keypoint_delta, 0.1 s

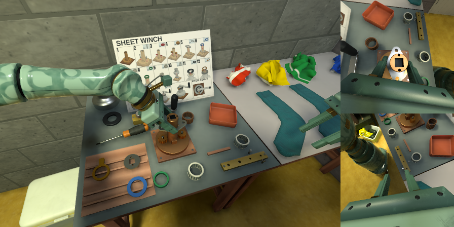R 367 341 251, -58 82 -5, -7 1 100, 41. L 8 404 350, 61 79 4, 7 0 -100, 52. Base. Head 6 46. Camera 1296, 0 72 70, 100 0 0

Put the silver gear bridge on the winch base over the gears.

R500500500 L499528500500499510501499492 E501500
